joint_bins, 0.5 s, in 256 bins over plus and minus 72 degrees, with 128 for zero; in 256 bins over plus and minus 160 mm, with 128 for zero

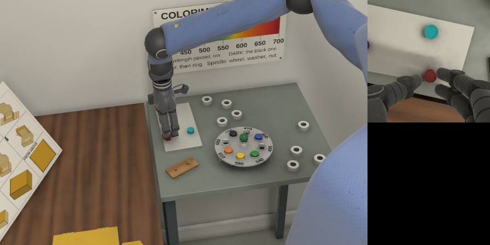R joints 105 2 -116 77 -69 20 -5, 839 128 44, 0 0 -100, -99 17 0, 22, tips 0 -23 177, 15 21 178, -15 22 178. Torso joints 651. Camera -438 681 1226, 69 -33 -64, -47 -88 -5

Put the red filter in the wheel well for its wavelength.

127 127 126 128 130 127 129 36 128 128 128 128 128 128 128 128 128 128
